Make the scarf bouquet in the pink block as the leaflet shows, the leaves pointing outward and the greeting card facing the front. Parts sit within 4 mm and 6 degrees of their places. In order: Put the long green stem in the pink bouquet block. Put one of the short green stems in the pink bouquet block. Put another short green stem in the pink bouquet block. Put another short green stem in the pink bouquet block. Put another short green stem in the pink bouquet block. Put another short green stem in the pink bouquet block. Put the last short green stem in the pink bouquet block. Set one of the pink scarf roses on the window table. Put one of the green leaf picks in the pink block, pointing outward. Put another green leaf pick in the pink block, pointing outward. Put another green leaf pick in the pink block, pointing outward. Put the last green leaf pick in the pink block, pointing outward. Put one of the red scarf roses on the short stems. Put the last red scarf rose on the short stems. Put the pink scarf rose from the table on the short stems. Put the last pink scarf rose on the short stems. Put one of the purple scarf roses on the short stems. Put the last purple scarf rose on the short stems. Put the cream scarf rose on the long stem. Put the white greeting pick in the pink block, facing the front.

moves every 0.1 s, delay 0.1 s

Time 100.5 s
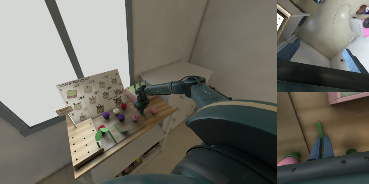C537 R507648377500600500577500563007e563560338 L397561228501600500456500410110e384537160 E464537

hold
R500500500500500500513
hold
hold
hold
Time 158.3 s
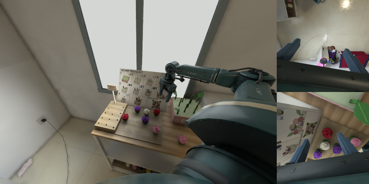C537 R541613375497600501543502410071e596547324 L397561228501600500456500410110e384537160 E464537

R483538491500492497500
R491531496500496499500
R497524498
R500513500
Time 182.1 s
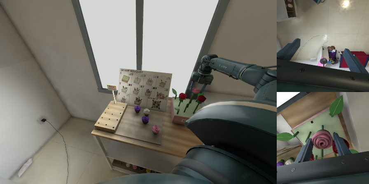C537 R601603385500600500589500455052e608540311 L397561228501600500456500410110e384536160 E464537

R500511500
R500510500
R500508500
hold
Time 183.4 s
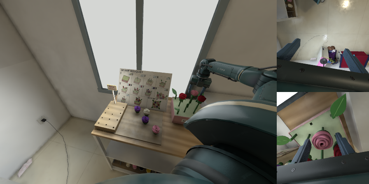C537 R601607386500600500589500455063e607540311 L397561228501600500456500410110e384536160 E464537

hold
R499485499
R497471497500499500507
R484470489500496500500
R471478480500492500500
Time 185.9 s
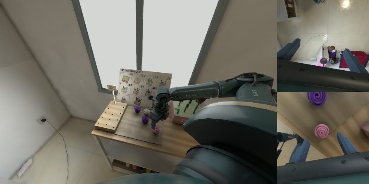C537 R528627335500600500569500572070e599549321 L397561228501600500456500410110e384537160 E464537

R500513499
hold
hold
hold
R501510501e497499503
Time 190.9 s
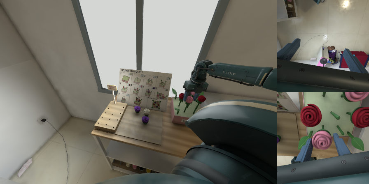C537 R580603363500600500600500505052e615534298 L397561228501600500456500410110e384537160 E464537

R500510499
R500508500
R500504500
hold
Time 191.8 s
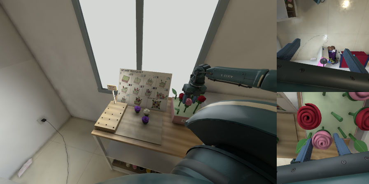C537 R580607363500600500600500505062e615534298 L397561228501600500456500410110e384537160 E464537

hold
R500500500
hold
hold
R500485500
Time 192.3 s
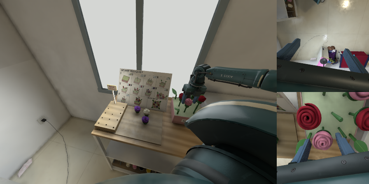C537 R580607363500600500600500505063e615534298 L397561228501600500456500410110e384537160 E464537

R497471500500499500508
R481472497500497500500
R463481495500495500500
R453493494499493500500
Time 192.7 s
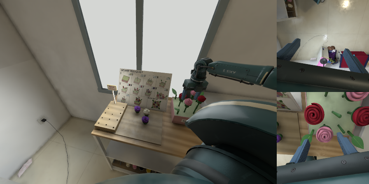C537 R574597362500600501600500508071e614535299 L397561228501600500456500410110e384537160 E464537

R449503493499491500500
R448510493500489500500
R448513493500489500500
R449515493500489500500
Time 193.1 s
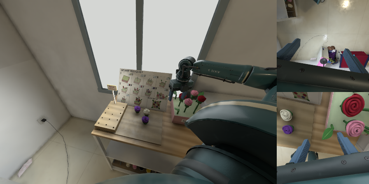C537 R552599359500600500597500523071e608540311 L397561228501600500456500410110e384536160 E464537

R450516493500489500500
R451519493500489500500e474514529
R452523494500489501500
R455528495500489501500
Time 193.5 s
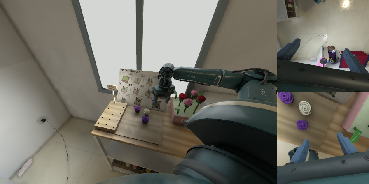C537 R530607356500600500592500539071e595546324 L397561228501600500456500410110e384537160 E464537

R461533494500490500500
R471535496500492500500
R481536498500495500500
R490531499
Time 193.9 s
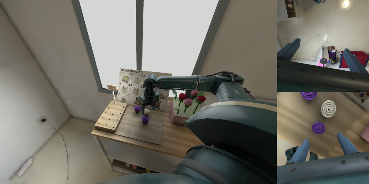C537 R515622354501600499586500551071e584555331 L397561228501600500456500410110e384537160 E464537

R497523499
R500512500501500501500
R500504500
hold
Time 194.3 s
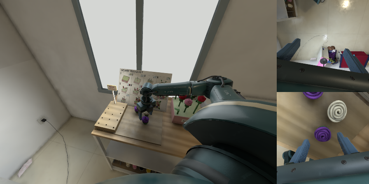C537 R513630354500600500585500552071e583557331 L397561228501600500456500410110e384537160 E464537

hold
R501510498
R501519497
R501521498
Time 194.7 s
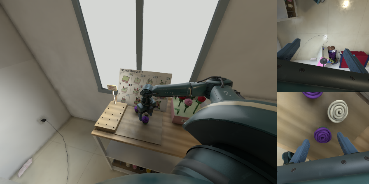C537 R513634353500600500585500552071e582558331 L397561228501600500456500410110e384537160 E464537

R501517500
R500510500
hold
hold
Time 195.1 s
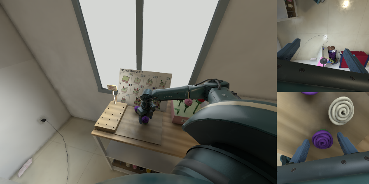C537 R513639353500600500585500552071e582560331 L397561228501600500456500410110e384537160 E464537

R500500500500500500460
R500500500500500500460
R500500500500500500460
R500500500500500500460
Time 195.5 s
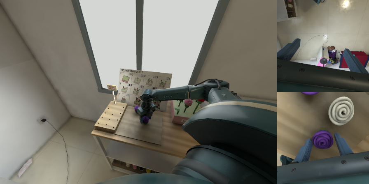C537 R513639353500600500585500552053e582560331 L397561228501600500456500410110e384537160 E464537

R500500500500500500490
R500499500500500500490
R500499500500500500490
hold
R500500500
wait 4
R501486500
R504471500500502500500
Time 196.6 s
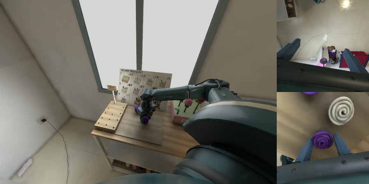C537 R514637353500600500585500552052e582559331 L397561228501600500456500410110e384537160 E464537

R513462501500507500500
R523460502499513500500
R530461503499519500500
R534462503500524500500
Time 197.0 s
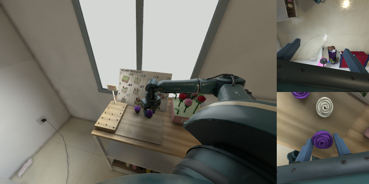C537 R523619354500600500594500535052e592551326 L397561228501600500456500410110e384537160 E464537

R536464502500525500500
R538466503499525500500
R540468503499526500500
R541470503500526499500
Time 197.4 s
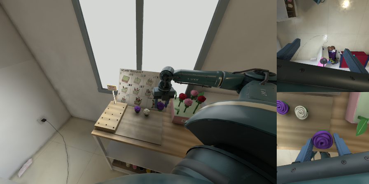C537 R539604355499600500600501496052e604542316 L397561228501600500456500410110e384537160 E464537

R543472504500525499500
R544475504499525500500
R546478504500526500500e517493473
R548481504500526500500e515494472
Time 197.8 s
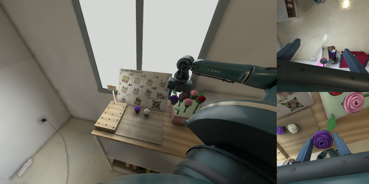C537 R559593357500600500590500457052e613537303 L397561228501600500456500410110e384537160 E464537

R549486504500525500500
R550491504499525499500
R551496504500524500500
R549502504500522500500
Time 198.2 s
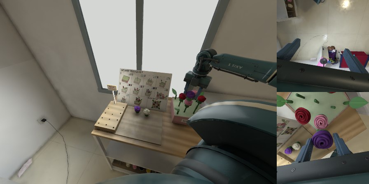C537 R581588359499600500568500426052e617533292 L397561228501600500456500410110e384537160 E464537

R541512504500515499500
R529521503500508499500e502500494
R516523502e501502498
R506520501e500502501
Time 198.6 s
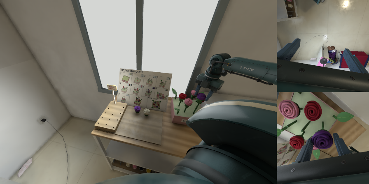C537 R595596360500600499555500417052e618532289 L397561228501600500456500410110e384537160 E464537

R501512500
hold
hold
hold
R499503500
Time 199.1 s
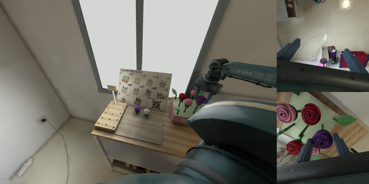C537 R595599360500600500556500417052e618532289 L397561228501600500456500410110e384537160 E464537

R499507500
R499509500
R500510500
R500511500
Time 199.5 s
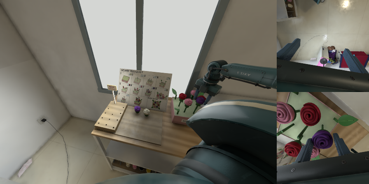C537 R595602360500600500556500417052e618533290 L397561228501600500456500410110e384537160 E464537

R500511500
R500510500
R500508500
R500505500
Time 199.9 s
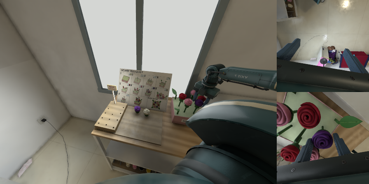C537 R595607360500600500556500417052e618533291 L397561228501600500456500410110e384537160 E464537

hold
hold
R500501500500501500511
hold
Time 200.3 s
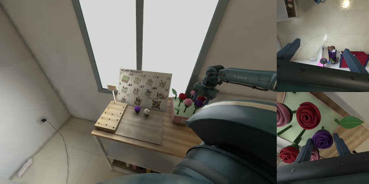C537 R595607360500600500555500417053e618533291 L397561228501600500456500410110e384537160 E464537

R500501500500500500500
hold
hold
hold
R500487500
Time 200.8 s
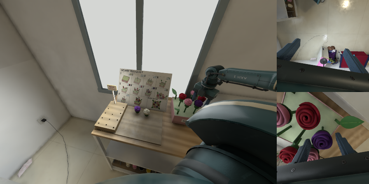C537 R595607360500600500555500417063e618533291 L397561228501600500456500410110e384537160 E464537

R500476500
R500482499
hold
hold
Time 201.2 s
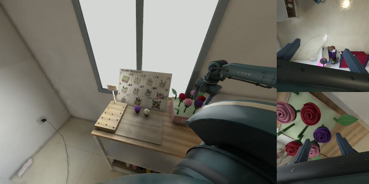C537 R595600360500600500555500417063e618532289 L397561228501600500456500410110e384537160 E464537

hold
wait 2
R500498500 L500498500
R500491500e500495500 L500491500e500491500
R500483500e501486500 L500483500e500483500
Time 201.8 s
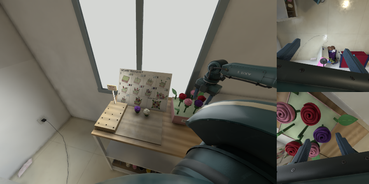C537 R595600360500600500555500417063e618532289 L397561228501600500456500410110e384536160 E464537

R500477501e500480500 L500477500e500478501
R500475500e500479500 L500476500e499478501
R500477500e500479499 L500476500e499479501
R500482500e500480500 L500481500e500481500
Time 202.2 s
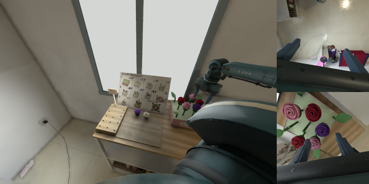C537 R595599360500600500555500417063e618532289 L397559228501600500456500410110e384536161 E464537

R500489500e500483501 L500490500e501484497
hold
hold
hold
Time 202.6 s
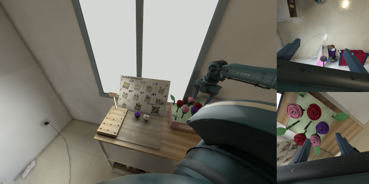C537 R595601360500600500555500417063e618533289 L397562228501600500456500410110e384537160 E464537

hold
L500499500
B504502500
B515506499
B530511498
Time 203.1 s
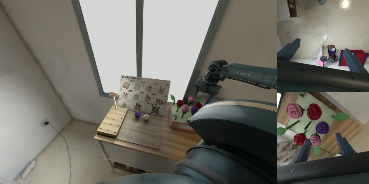C537 R595601360500600500555500417063e616533290 L397561228500600500456500410110e383537161 E464537

B542516497
B548519497
B548518497
B541516497
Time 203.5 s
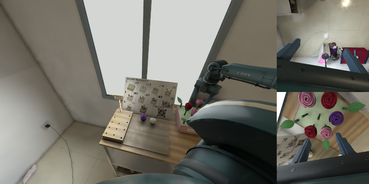C537 R595601360500600500555500417063e616533291 L397562228501600500456500410110e382537162 E464537

B529511498
B514505499
hold
hold
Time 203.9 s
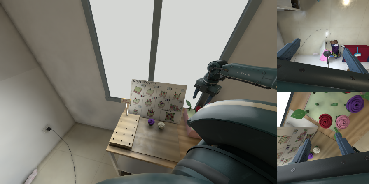C537 R595601360500600500555500417063e619533289 L397562228501600500456500410110e385537160 E464537

hold
hold
hold
hold
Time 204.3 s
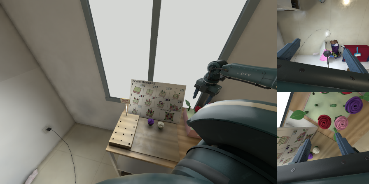C537 R595601360500600500555500417063e618533289 L397562228501600500456500410110e385537160 E464537

hold
E488502
E464505
E436509
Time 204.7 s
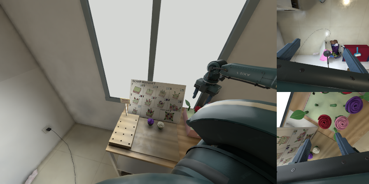C538 R591601362500600500557500418063e617533292 L397561225501600500459500409110e386537157 E463537

E423511
E431510
E456506
hold
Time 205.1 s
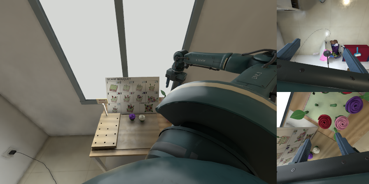C540 R548600383500600500579500439063e593532324 L402560195501600500487500401110e412536127 E446540

hold
hold
hold
hold
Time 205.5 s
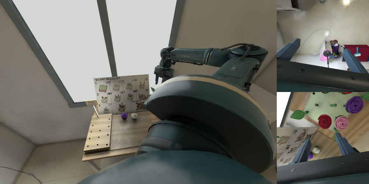C540 R541600385500600500582500442063e588532328 L404560191501600500492500400110e417536123 E443540

hold
R488501496500500500508
R475504491
R466510487
R461516485
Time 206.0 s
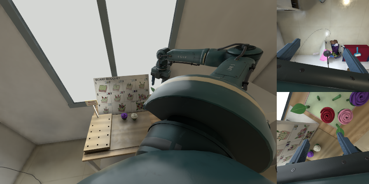C540 R531602382500600500582500442071e586533331 L404560191501600500492500400110e417536123 E443540

R458519484500501500500
R458521484
R458522484
R457522484
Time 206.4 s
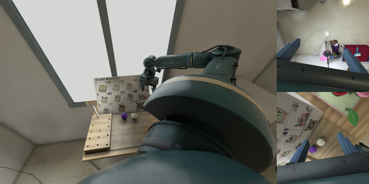C540 R513611375500600500581500441071e577536340 L404560191501600500492500400110e417536123 E443540

R458523484
R459523484500501500500
R459524484
R459526485
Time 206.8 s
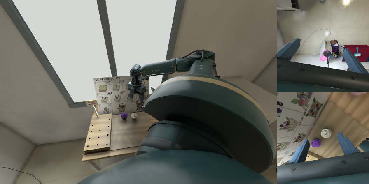C540 R494621367501600500581500441071e563543349 L404560191501600500492500400110e417536123 E443540

R462528486
R464529487500500501500e465516511
R471530489
R479529492
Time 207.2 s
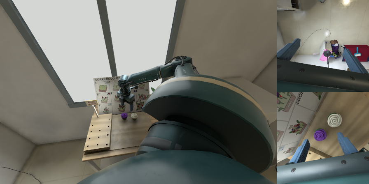C540 R479634362500600500580500441071e548551354 L404560191501600500492500400110e417536123 E443540

R489526496
R496520499
R499511500
hold
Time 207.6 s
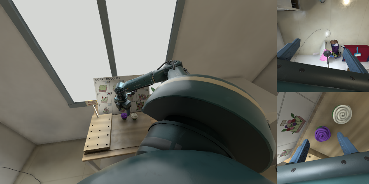C540 R476643360500600500580500441071e543555354 L404560191501600500492500400110e417536123 E443540

R500500500
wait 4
R501500500
hold
hold
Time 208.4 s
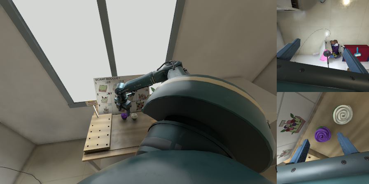C540 R476643361500600500580500441071e543555354 L404560191501600500492500400110e417536123 E443540

hold
R498510499
R496520499
R497523500
R499519501
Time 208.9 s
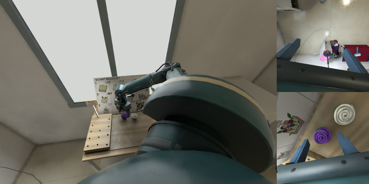C540 R475649360500600500580500441071e540558354 L404560191501600500492500400110e417536123 E443540

R500511500
R500503500
hold
R500500499500501500460
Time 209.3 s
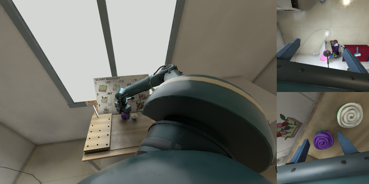C540 R475653360500600500580500441071e539560354 L404560191501600500492500400110e417536123 E443540

R500500500500501500460
R500500500500500500460
hold
hold
